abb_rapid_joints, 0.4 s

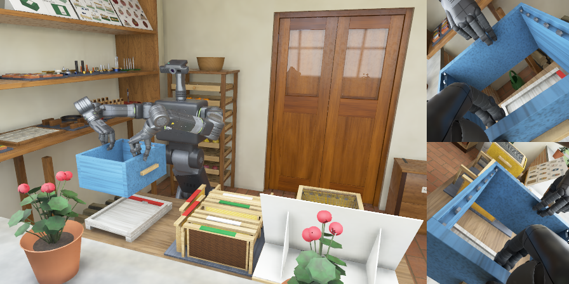R joints 95 38 -79 78 119 -80 -48, 503 -126 355, 0 1 -100, 0 100 1, 12, tips 15 33 124, 18 59 125, 3 59 125, -10 43 56, -22 42 51. L joints 91 24 -67 54 109 -90 -57, 568 116 355, -1 0 -100, 1 100 0, 12, tips 12 -33 124, 25 -59 125, 5 -60 126, -10 -43 56, -22 -42 51. Torso joints 383. Base. Camera 1606 874 785, -89 -37 -27, -38 92 1
T_ROB_R: MoveAbsJ [95.4,37.7,-78.9,78.1,119.0,-79.7,-48.0], vmax, fine, tool0;
T_ROB_R: g_MoveTo 11.6;
T_ROB_R: Set_thumb [14.6,32.8,123.7];
T_ROB_R: Set_index [18.4,59.4,125.1];
T_ROB_R: Set_middle [2.8,59.2,124.9];
T_ROB_R: Set_ring [-10.3,42.6,56.1];
T_ROB_R: Set_little [-22.3,42.2,51.2];
T_ROB_L: MoveAbsJ [91.1,23.9,-67.2,54.0,109.1,-89.9,-56.6], vmax, fine, tool0;
T_ROB_L: g_MoveTo 11.5;
T_ROB_L: Set_thumb [12.4,-33.0,123.8];
T_ROB_L: Set_index [24.8,-59.2,125.5];
T_ROB_L: Set_middle [5.4,-59.7,125.8];
T_ROB_L: Set_ring [-9.7,-42.9,56.1];
T_ROB_L: Set_little [-22.0,-41.5,50.8];
Set_torso [383.2];
Set_base [0.0,0.0,0.0];

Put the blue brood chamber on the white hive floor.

T_ROB_R: MoveAbsJ [89.2,42.1,-79.8,86.0,115.0,-73.3,-46.7], vmax, fine, tool0;
T_ROB_R: g_MoveTo 0.3;
T_ROB_R: Set_thumb [21.8,70.8,103.8];
T_ROB_R: Set_index [19.6,38.8,116.2];
T_ROB_R: Set_middle [5.0,41.3,115.9];
T_ROB_R: Set_ring [-10.6,42.1,55.9];
T_ROB_R: Set_little [-21.9,42.3,51.2];
T_ROB_L: MoveAbsJ [84.1,26.5,-67.1,61.4,106.9,-84.9,-56.5], vmax, fine, tool0;
T_ROB_L: g_MoveTo 0.0;
T_ROB_L: Set_thumb [20.3,-72.0,102.8];
T_ROB_L: Set_index [19.2,-35.5,114.2];
T_ROB_L: Set_middle [5.0,-42.0,116.9];
T_ROB_L: Set_ring [-9.9,-42.2,56.0];
T_ROB_L: Set_little [-21.4,-40.8,51.3];
Set_base [-0.1,0.0,0.0];
